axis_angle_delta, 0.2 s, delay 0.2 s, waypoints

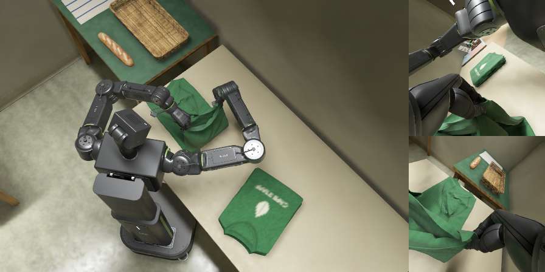R 445 -307 239, -14 -12 -98, 75 64 -19, 1, tips 13 28 106, 19 41 105, 4 43 107, -11 38 102, -23 40 92. L 279 -168 239, -8 -17 -98, 46 87 -19, 1, tips 11 -28 105, 18 -41 105, 4 -41 106, -11 -39 102, -23 -40 92. Base. Camera -496 -481 2030, 38 11 -92, 18 -98 -4

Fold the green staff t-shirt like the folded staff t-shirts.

right position: 7.5 9.0 -0.3; rotation: 0.65 -0.73 0.21 1.8; gripper: 0.0; thumb: 0.2 2.7 -1.0; index: -0.2 -1.0 -0.5; middle: 0.0 -0.8 -0.4; ring: 0.0 0.0 0.0; little: 0.0 0.1 0.0
left position: 7.4 8.9 -0.3; rotation: 0.88 -0.28 0.39 1.6; gripper: 0.0; thumb: 0.3 -2.2 -0.8; index: -0.2 1.1 -0.5; middle: 0.0 0.6 -0.3; ring: 0.0 0.0 0.0; little: 0.0 -0.1 0.0
base: 0.0 0.0 0.0
